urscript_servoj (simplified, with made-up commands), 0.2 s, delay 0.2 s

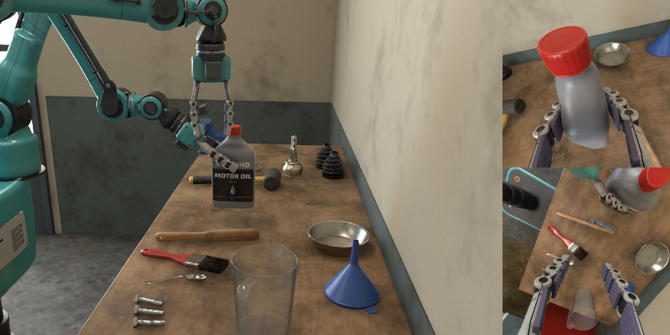R joints -19 34 94 0 90 94, 625 29 316, 0 0 -100, 96 26 0, 56. L joints 1 25 151 -2 36 2, 649 200 183, 80 4 -59, 5 -100 0, 55. Torso joints 237. Camera 800 -1033 561, -8 95 -30, 100 8 1
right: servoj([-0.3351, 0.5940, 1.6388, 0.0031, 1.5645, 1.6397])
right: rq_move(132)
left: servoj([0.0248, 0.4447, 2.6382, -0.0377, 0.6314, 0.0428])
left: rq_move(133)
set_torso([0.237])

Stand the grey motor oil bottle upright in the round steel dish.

right: servoj([-0.1865, 0.4599, 1.6853, -0.0017, 1.5695, 1.4914])
left: servoj([0.0243, 0.4395, 2.6382, -0.0397, 0.6273, 0.0446])
left: rq_move(149)
